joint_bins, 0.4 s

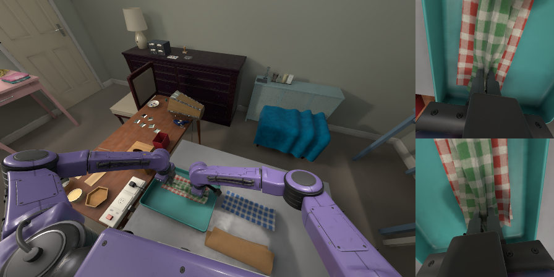R joints 71 -2 75 84 -82 -89 33, 368 110 24, 0 0 -100, 99 -13 0, 13. L joints 82 69 64 117 -89 -73 -24, 390 289 27, 0 -1 -100, -99 13 0, 9. Torso joints 776. Base. Camera 125 18 730, 65 15 -75, 23 -97 0

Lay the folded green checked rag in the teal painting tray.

128 128 128 128 128 129 128 64 128 128 128 128 127 128 129 64 128 128 128 128
